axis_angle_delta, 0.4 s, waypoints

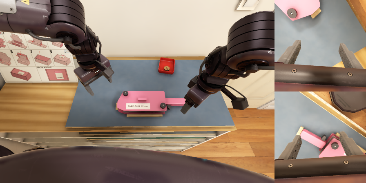R 354 -174 169, 1 0 -100, -70 72 0, 80. L 398 184 170, 0 0 -100, -77 63 0, 80. Base. Camera 124 7 585, 53 5 -84, 10 -99 0

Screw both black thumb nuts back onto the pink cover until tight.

done
